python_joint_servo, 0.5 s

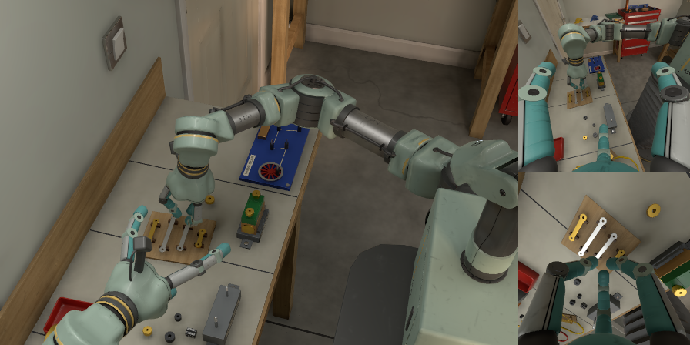R joints 87 32 -76 92 -141 120 6, 571 -161 96, 15 1 -99, -97 -20 -15, 13, tips 0 -18 146, 11 6 145, -11 6 145. L joints 71 30 -22 92 -97 112 -131, 474 93 341, -16 -93 -34, -91 0 42, 142, tips 0 82 147, 71 -41 147, -71 -41 147. Torso joints 340. Camera 202 615 1158, 18 -65 -74, -96 -27 1
right.servo_j([1.515, 0.552, -1.322, 1.606, -2.464, 2.101, 0.099])
right.gripper.move(0.013)
right.move_thumb(0.000, -0.018, 0.146)
right.move_index(0.011, 0.006, 0.145)
right.move_middle(-0.011, 0.006, 0.145)
left.servo_j([1.233, 0.530, -0.384, 1.604, -1.690, 1.960, -2.284])
left.gripper.move(0.142)
left.move_thumb(0.000, 0.082, 0.147)
left.move_index(0.071, -0.041, 0.147)
left.move_middle(-0.071, -0.041, 0.147)
torso.move(0.340)

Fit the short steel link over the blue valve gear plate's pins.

right.servo_j([1.502, 0.475, -1.367, 1.404, -2.415, 2.152, 0.078])
right.gripper.move(0.016)
right.move_thumb(0.000, -0.017, 0.146)
right.move_index(0.014, 0.008, 0.146)
right.move_middle(-0.014, 0.008, 0.146)
left.servo_j([1.231, 0.530, -0.383, 1.606, -1.690, 1.959, -2.283])
